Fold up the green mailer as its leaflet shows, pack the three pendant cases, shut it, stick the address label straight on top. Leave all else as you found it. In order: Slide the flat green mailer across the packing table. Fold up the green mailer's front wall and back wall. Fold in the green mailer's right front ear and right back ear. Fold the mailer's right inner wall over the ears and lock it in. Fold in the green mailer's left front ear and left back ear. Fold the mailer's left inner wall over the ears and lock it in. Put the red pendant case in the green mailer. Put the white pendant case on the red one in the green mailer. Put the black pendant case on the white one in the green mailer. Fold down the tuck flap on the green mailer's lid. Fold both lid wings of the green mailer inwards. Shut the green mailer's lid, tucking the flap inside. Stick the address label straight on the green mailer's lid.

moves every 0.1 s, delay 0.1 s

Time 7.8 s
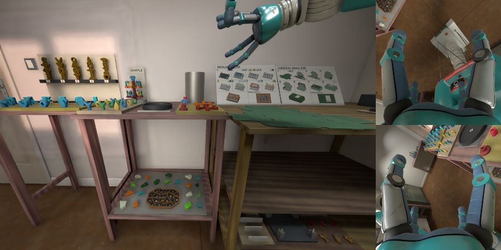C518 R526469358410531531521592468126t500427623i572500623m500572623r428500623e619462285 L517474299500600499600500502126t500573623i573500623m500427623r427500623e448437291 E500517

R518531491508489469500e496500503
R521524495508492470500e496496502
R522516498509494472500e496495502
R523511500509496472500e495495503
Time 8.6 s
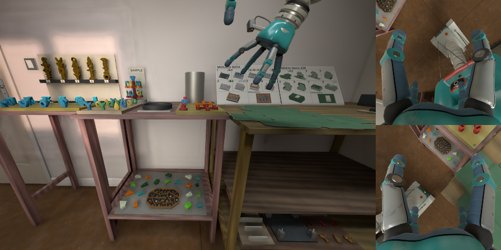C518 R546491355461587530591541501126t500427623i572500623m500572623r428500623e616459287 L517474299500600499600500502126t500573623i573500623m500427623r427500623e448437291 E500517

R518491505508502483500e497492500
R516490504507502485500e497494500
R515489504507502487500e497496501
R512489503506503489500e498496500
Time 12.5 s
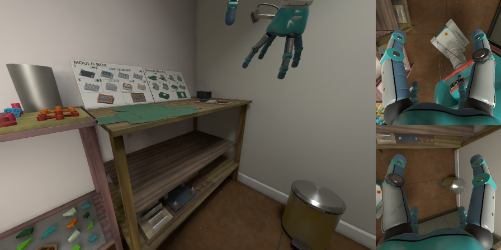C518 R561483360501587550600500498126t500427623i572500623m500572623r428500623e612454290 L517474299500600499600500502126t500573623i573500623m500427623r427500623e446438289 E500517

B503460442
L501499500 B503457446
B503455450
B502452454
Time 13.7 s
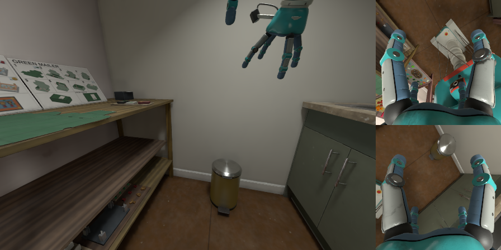C518 R561483360501587550600500498126t500427623i572500623m500572623r428500623e614454287 L517474299500600499600500502126t500573623i573500623m500427623r427500623e448437290 E500517

B497437503
B498437501
B504437503
B513436515
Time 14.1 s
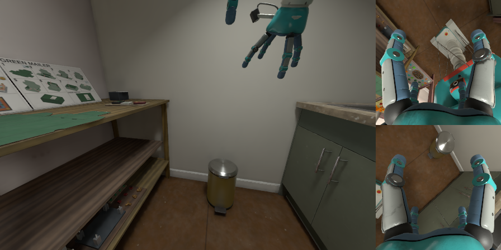C517 R561483360501587550600500498126t500427623i572500623m500572623r428500623e613454288 L517473299500600499600500502126t500573623i573500623m500427623r427500623e448437290 E500517

R498501502 L498500503 B521436520
B529437521
B536438522
B543438522
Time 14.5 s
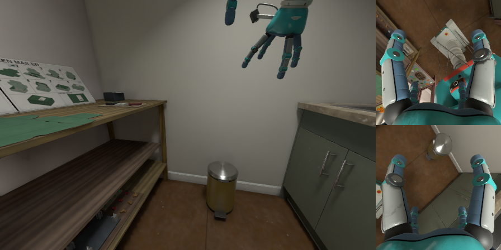C517 R561483360501587550600500498126t500427623i572500623m500572623r428500623e614454285 L517473299500600499600500502126t500573623i573500623m500427623r427500623e448438289 E500517

B550439522
B556440522
L500499500 B560442522
B563443522
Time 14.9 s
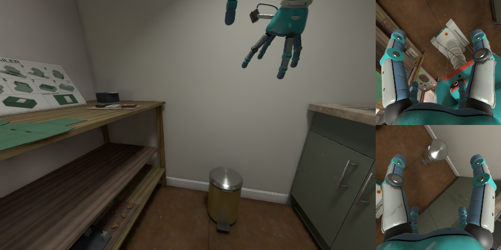C518 R561483360501587550600500498126t500427623i572500623m500572623r428500623e614454284 L517474299500600499600500502126t500573623i573500623m500427623r427500623e448437287 E500517

B566444522
B567445522
B567446522
B566447522
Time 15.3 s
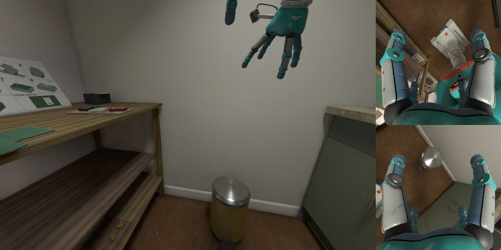C518 R561483360501587550600500498126t500427623i572500623m500572623r428500623e614454283 L517474299500600499600500502126t500573623i573500623m500427623r427500623e448437286 E500517

B563448522
B559449523
B555450523
B548451523
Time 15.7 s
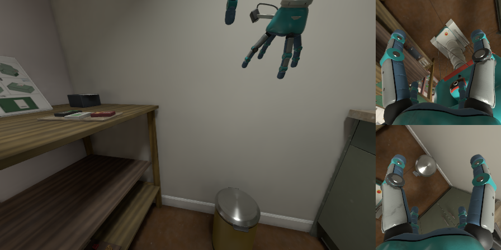C518 R561483360501587550600500498126t500427623i572500623m500572623r428500623e614454284 L517473299500600499600500502126t500573623i573500623m500427623r427500623e448437287 E500517

B543452523
B536452523
B527453523
B519453524
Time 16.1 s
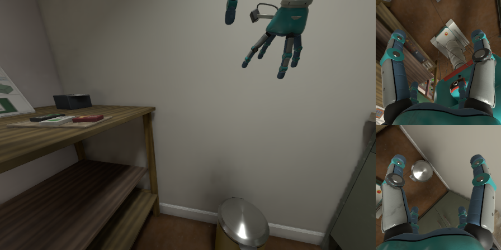C518 R561484360501587550600500498126t500427623i572500623m500572623r428500623e614454285 L517474299500600499600500502126t500573623i573500623m500427623r427500623e448437288 E500517

R499497497 B510453524
B502453525
B498453529
B495454525
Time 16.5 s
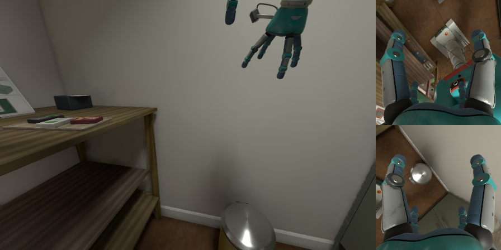C518 R560483360501587550600500498126t500427623i572500623m500572623r428500623e614454285 L517474299500600499600500502126t500573623i573500623m500427623r427500623e449437291 E500517

L499499500 B494456516
B494458513
B495459524
B495459538
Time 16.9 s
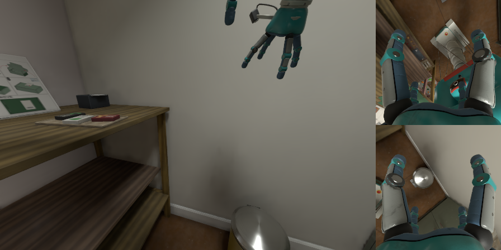C518 R560483360501587550600500498126t500427623i572500623m500572623r428500623e613454287 L517474299500600499600500502126t500573623i573500623m500427623r427500623e448438290 E500517

B495461545
R499499500 L499499500 B495463548
B495465553
B495467559
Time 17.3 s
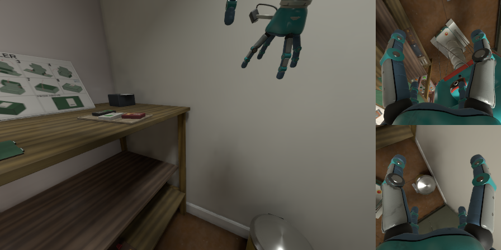C518 R560483360501587550600500498126t500427623i572500623m500572623r428500623e615454285 L517474299500600499600500502126t500573623i573500623m500427623r427500623e449438292 E500517

R498499500 B495470561
L500499500 B495472565
R500499500 L500499500 B496475569
B497478572
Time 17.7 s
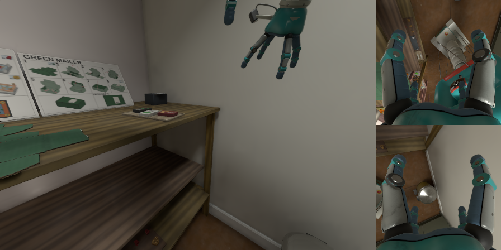C518 R560483360501587550600500498126t500427623i572500623m500572623r428500623e613454288 L517473299500600499600500502126t500573623i573500623m500427623r427500623e448438291 E500517

B497480577
R500499500 L500499500 B497483582
R498499500 B498486579
B499489578
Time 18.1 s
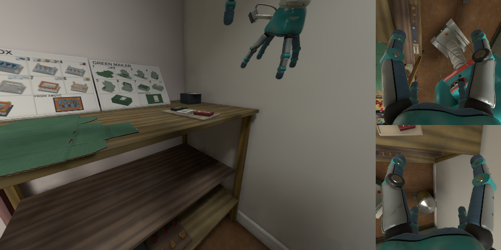C518 R560483360501587550600500499126t500427623i572500623m500572623r428500623e615454285 L517473299500600499600500502126t500573623i573500623m500427623r427500623e450438292 E500517

B500492581
L499499500 B501495582
B501497580
B501500577
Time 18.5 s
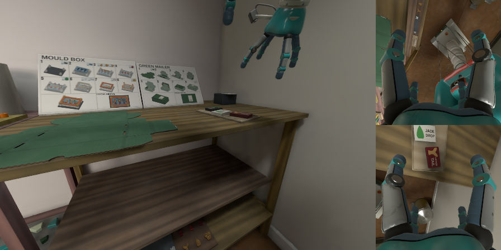C518 R560483360501587550600500498126t500427623i572500623m500572623r428500623e615454284 L516474299500600499600500502126t500573623i573500623m500427623r427500623e449438292 E500517

B502503571
B503506567
B502508562
B502510555
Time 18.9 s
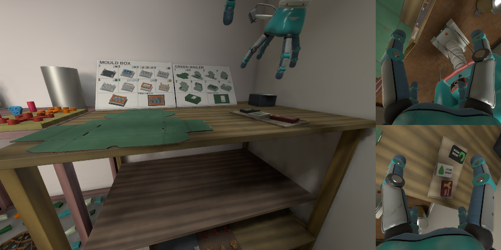C518 R560483360501587550600500498126t500427623i572500623m500572623r428500623e614454285 L516474299500600499600500502126t500573623i573500623m500427623r427500623e449438292 E500517

B502512548
B501514540
R501499500 B500516533
B500517528
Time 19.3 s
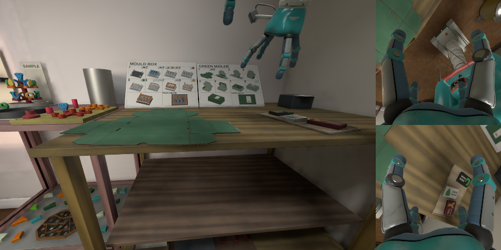C518 R560483360501587550600500498126t500427623i572500623m500572623r428500623e613454288 L516474299500600499600500502126t500573623i573500623m500427623r427500623e447438290 E500517

B499519520
B498520513
hold
hold
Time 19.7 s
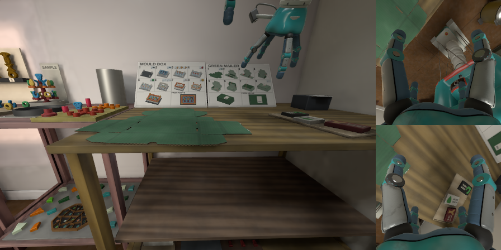C518 R560483360501587550600500498126t500427623i572500623m500572623r428500623e613454287 L516474299500600499600500502126t500573623i573500623m500427623r427500623e447437291 E500517

L500499499
hold
hold
R500498498
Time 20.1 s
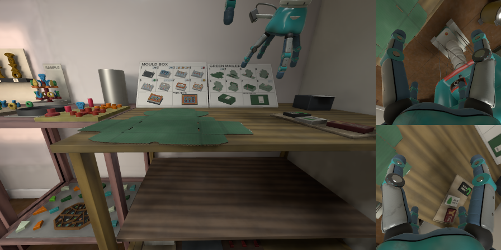C518 R560483360501587550600500498126t500427623i572500623m500572623r428500623e613454287 L517474299500600499600500502126t500573623i573500623m500427623r427500623e447437290 E500517

hold
hold
B500500500
Lt500503499i503500499m500497499r497500499
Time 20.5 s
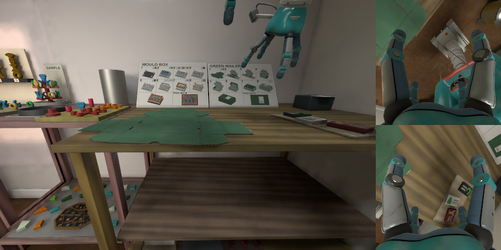C518 R560483360501587550600500498126t500427623i572500623m500572623r428500623e613454287 L517474299500600499600500502126t500573623i573500623m500427623r427500623e447438291 E500517

Lt500513493i513500493m500487493r487500493
Lt500524484i524500484m500476484r476500484
Lt500526480i527500479m500473479r473500479
Lt500519483i521500481m500479481r479500481
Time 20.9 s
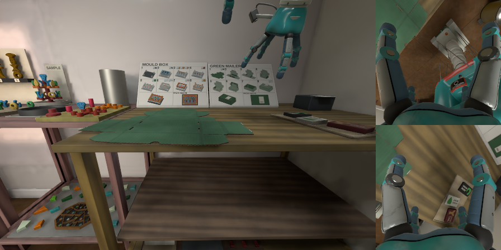C518 R560483360501587550600500498126t500427623i572500623m500572623r428500623e613454287 L517474299500600499600500502126t500591613i589500614m500411614r411500614e447438291 E500517

hold
hold
hold
Lt500501499
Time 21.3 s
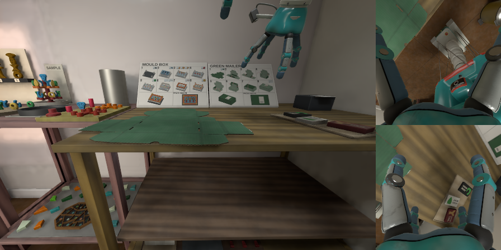C518 R560483360501587550600500498126t500427623i572500623m500572623r428500623e613454287 L517474299500600499600500502126t500604600i602500603m500398603r398500603e447438291 E500517

Rt500497499i504500499m500504499r496500499
Rt500487493i514500493m500514493r486500493
Rt500476484i524500484m500524484r476500484
Rt500473479i527500479m500526479r474500479 Lr497500496
Rt500480482i520500481m500520481r480500481
